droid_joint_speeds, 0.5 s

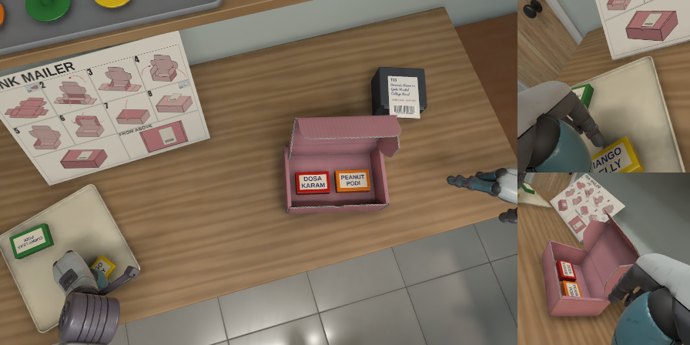R joints 105 78 -66 123 88 -51 5, 658 -278 196, 15 12 -98, 75 63 19, 79, tips 21 -10 153, 21 126 154, 8 55 93. L joints 94 73 -67 99 48 -72 68, 764 559 35, 0 0 -100, -80 -61 0, 34, tips 21 -20 153, 21 -95 155, 9 -55 93. Torso joints 382. Camera 619 225 1007, 26 -10 -96, -29 -96 2

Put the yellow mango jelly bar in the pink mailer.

[0.00, 0.00, 0.00, -0.01, 0.00, 0.00, 0.00, 0.33, 0.000, 0.000, 0.000, 0.000, 0.000, 0.000, 0.000, 0.000, 0.000, -0.02, -0.01, -0.01, -0.02, -0.02, 0.02, 0.01, 0.81, 0.000, -0.013, 0.000, 0.001, 0.015, 0.000, 0.000, 0.000, 0.000, 0.000]
